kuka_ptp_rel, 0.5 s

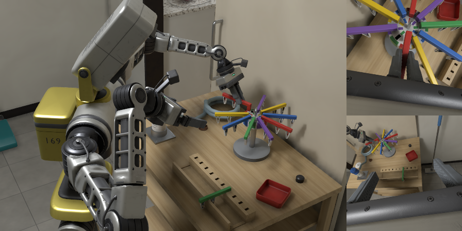R joints 89 59 -22 132 -74 90 37, 319 -152 546, 58 60 -55, 70 -72 -5, 110. L joints 89 80 -99 80 -65 53 -44, 505 463 213, 47 -32 -82, -57 -82 0, 11. Torso joints 481. Base. Camera 368 -1201 1236, -6 83 -55, 100 8 1

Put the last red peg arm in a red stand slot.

L: PTP_REL {A1 -1.23, A2 0.03, A3 -0.04, A4 -0.31, A5 1.45, A6 -0.96, A7 -1.78}
L: GRIP(0.0)
